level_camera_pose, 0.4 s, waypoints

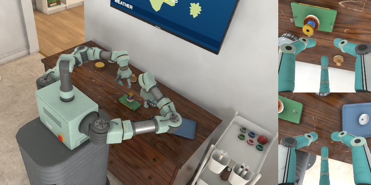R 191 1049 1145, 20 94 26, 65 7 -76, 33, tips 0 -25 147, 21 12 146, -21 12 146. L 41 1062 1329, 18 97 13, -98 19 1, 44, tips 0 31 147, 26 -15 147, -26 -15 147. Base. Camera 1216, 8 65 76, 99 -12 0
R548762536520594526565507424033t500500500i500500500m500500500 L510766582518597513402519501044t500500500i500500500m500500500 B500500500

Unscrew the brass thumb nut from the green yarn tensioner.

R548762536520594526565507424034t500501501 L519769574501600501400501507046i501500500m499499500
